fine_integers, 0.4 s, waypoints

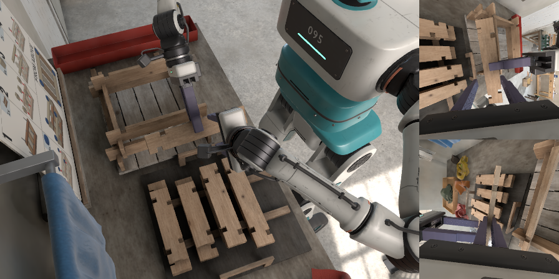R 435 -39 994, 9 68 -73, -10 -72 -68, 11. L 403 8 1012, -9 -69 -72, -10 -71 70, 66. Base. Camera 658 411 1709, -27 -47 -84, -87 49 1
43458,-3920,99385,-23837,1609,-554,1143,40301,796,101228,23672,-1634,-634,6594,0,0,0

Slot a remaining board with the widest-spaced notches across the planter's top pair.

46327,-8665,99801,-25799,-2584,770,45,40180,3624,99199,25394,2821,867,6211,-16,-2,1
